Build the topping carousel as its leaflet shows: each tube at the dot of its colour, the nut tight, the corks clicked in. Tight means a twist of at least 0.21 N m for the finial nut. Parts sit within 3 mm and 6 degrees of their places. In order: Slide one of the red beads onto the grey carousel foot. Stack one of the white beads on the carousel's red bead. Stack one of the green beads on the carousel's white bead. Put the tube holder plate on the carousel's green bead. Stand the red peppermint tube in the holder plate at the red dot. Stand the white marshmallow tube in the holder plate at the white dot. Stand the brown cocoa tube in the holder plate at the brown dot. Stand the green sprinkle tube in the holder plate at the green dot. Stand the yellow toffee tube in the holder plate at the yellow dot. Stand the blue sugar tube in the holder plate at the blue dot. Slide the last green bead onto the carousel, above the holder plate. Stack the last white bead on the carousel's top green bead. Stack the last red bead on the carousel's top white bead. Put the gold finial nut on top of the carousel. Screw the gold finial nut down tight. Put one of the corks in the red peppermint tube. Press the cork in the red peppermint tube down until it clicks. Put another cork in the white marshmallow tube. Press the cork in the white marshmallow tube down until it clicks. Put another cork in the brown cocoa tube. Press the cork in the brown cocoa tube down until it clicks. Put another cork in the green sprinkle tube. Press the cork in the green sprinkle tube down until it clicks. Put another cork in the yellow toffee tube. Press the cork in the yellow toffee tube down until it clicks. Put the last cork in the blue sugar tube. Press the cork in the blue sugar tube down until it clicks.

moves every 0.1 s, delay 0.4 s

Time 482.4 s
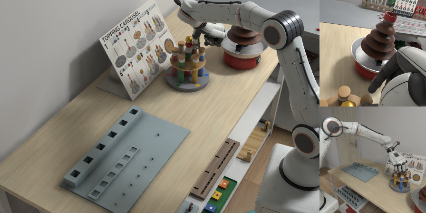C541 R547772668485595527587500549009t522544676i522587678m509561605r486557594l470555585e594686554

Rt499504500i500495500
Rt500504500i501495500
Rt500504500i501495500
Rt500504500i501495500
Rt500504500
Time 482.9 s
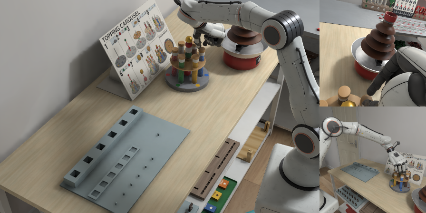C541 R547772668485595527587500549000t521550676i523580678m509562606r486557594l470555585e594686554

Rt500504500i500498500
R501501499t500505500
R501504499t500503499i500496499
R500505500t500504499m500500497r500500498l500500498
R500505500t500503499r500500497
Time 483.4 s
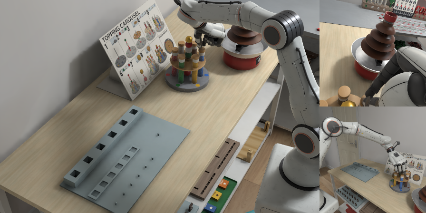C541 R547772668485595527587500549000t521556677i524575679m509562606r486557594l470555585e594686554

R501504499t500504499m500500497l500501497
R501505498m500500498r500500498
R501507499i501496499
R501509499t501510497i502488496m500500497r500501497l501500498
R501511499t501512496i502487496m500500495r500500496l501501497
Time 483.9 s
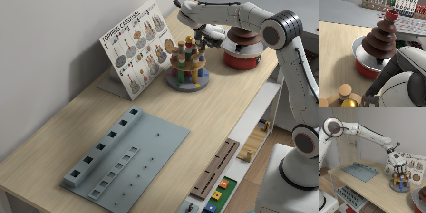C541 R547774668485595527587500549000t521556677i523574679m509562603r486557591l470556582e594687554

R500513498r500500496l501501497
R500516498m500500496r500501496l501501497
R500500500500500500500m500500496r500501496l500501497
R501499499499500500500m500500496r500501496l500501497
R500500500t500506499i500501500m500501497r499501497l500501497
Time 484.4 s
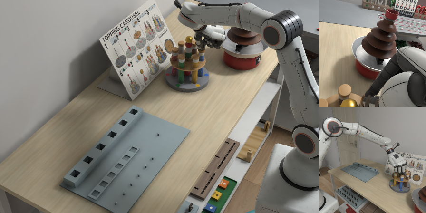C541 R547775668485595528587499549000t521555677i524571678m509562597r486557586l470557578e594687554

Rm500501502r499501502l500499502
Rt500505499m500500506r500500506l501498505
Rt500504499i500502501m500499509r500499508l501498507
R501499499m500499508r500499506l501499505
R501494499r500499505l500499504
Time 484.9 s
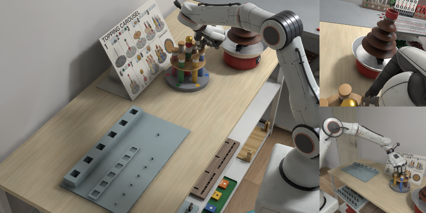C541 R547775668485595528587500549000t521554678i524571678m509563593r486559582l469558575e594687554

R501488499t500508498i500496499r500499502
R501484499m500501499r500500499l500500499
R501484499
R500490499t501506498m500500498r500501498
hold
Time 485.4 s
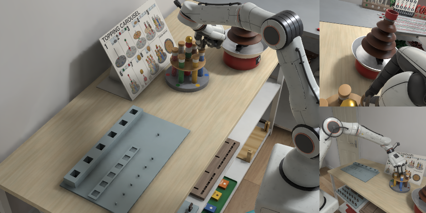C541 R547773668485595528587500549000t521556677i524573679m509561603r486557592l470555583e594686554

Rr500500499l501500499
Rt501507498i501494498m500500499r500500499
Rt501504499i501497499m500500498r500500498l500501498
Rm500500499r500500499l500501499
hold
Ri500496499m500500499
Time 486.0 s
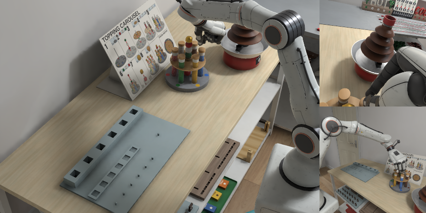C541 R547769668485595528587500549000t521557677i523574679m509562601r486558589l470556581e595686553

Rt500504498r500500499l501500499
R501498499
R501493498t500500499i500500499r499500500l501500500
R502487495499499500500t500490500i498517502m500500503r500500503l500500502
R503480485499495500500t500481500i498522501m500500506
R505475474500491500500t501481500i498525501m500500506r500500503l500500502
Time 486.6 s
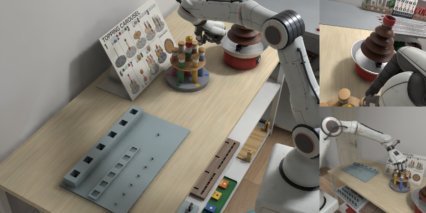C541 R547769668485595528587500549000t521557677i523574679m509562599r486558588l470557579e595685553

R507471464500488500500i499518499r500500503l500500502
R508469460500487500500i499506498r500500503l500500502
R507470463499488500500t500499500l500499502
R506472468499489500500i500498499
R505481478499493500500l501499501
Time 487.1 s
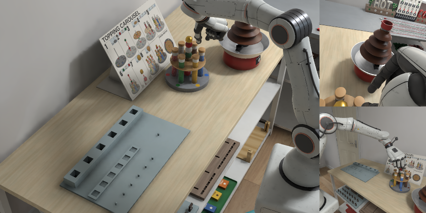C541 R548760660482595526582500557021t521537677i522596680m509562605r486558591l470557582e603678542

R503491486499496500500
R501498494499498500500
hold
hold
hold
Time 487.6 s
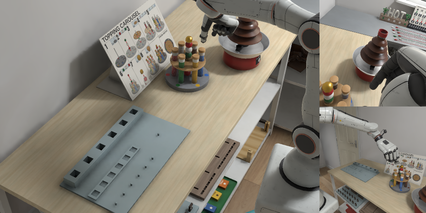C541 R551746643477595522570500571024t521535677i521599678m509562605r486558594l470555584e615672527

hold
hold
hold
hold
hold
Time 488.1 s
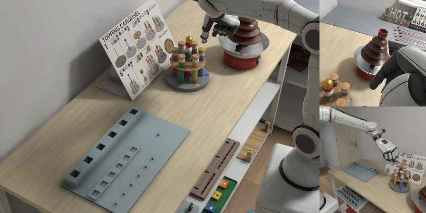C541 R551746642477595521569500572024t521535677i521599678m509562605r486558594l470555584e616672527

hold
hold
hold
hold
hold
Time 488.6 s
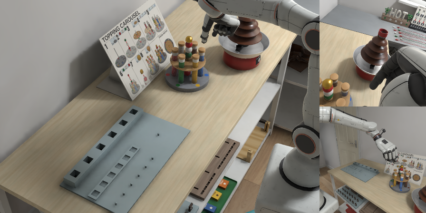C541 R551746642477595521569500572024t521535677i521599678m509562605r486558594l470555584e616672527

done
